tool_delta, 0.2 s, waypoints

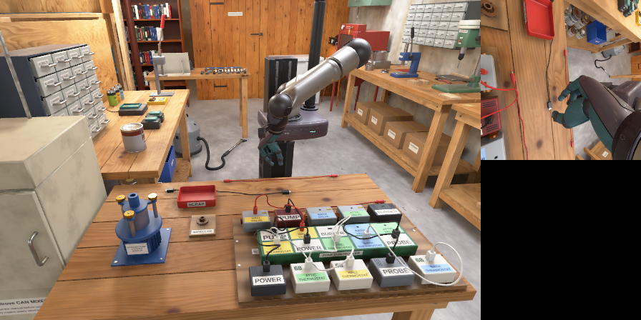R 125 490 944, 42 90 -5, -69 36 63, 14, tips 15 26 124, 15 67 125, 6 44 74, -10 40 66, -21 39 59. Base. Camera 670, -1 45 89, 100 1 0

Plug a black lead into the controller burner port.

R473513537502479531501t500500500i500501500m500500500r500501499l501500500 B500500500
